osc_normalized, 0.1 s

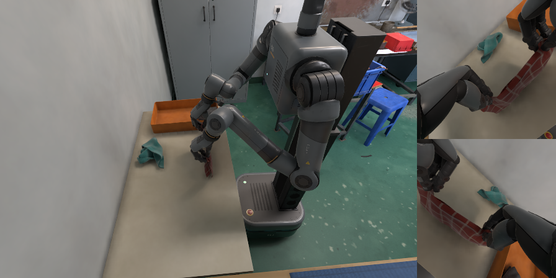R 417 -10 124, -19 0 -98, 96 21 -18, 0, tips 17 46 120, 24 58 125, 6 56 125, -13 50 121. L 409 163 122, -21 -2 -98, -98 6 21, 0, tips 15 -38 124, 24 -51 125, 6 -51 125, -13 -47 121. Base. Camera 376 719 780, 2 -70 -71, -100 2 -4

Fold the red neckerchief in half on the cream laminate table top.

[0.040, 0.000, -0.034, -0.003, 0.050, 0.000, 1.00, 0.000, 0.000, 0.000, 0.000, 0.000, 0.000, 0.000, 0.000, 0.000, 0.000, 0.000, 0.000, 0.040, 0.002, -0.031, -0.001, 0.055, -0.001, 1.00, 0.000, 0.000, 0.000, 0.000, 0.000, 0.000, 0.000, 0.000, 0.000, 0.000, 0.000, 0.000, 0.000, 0.000, 0.000]
